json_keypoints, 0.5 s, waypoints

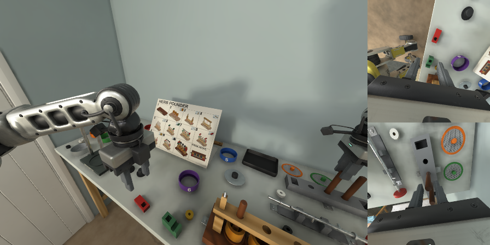R 565 -429 136, 0 0 -100, 96 -27 0, 28. L 319 200 201, 0 0 -100, 96 -27 0, 43. Base. Camera 129 23 476, 87 23 -44, 26 -97 0
{"right": {"points": [565.0, -429.0, 255.9, 541.7, -422.9, 135.9, 587.7, -435.8, 135.9]}, "left": {"points": [319.0, 200.4, 321.0, 349.2, 191.6, 200.9, 288.4, 208.6, 201.0]}, "base": [0.0, 0.0, 0.000]}

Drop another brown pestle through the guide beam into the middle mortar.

{"right": {"points": [564.4, -429.2, 236.9, 554.6, -426.8, 116.9, 573.8, -432.2, 116.9]}, "left": {"points": [319.0, 200.5, 321.0, 349.2, 191.7, 200.9, 288.4, 208.7, 201.0]}}
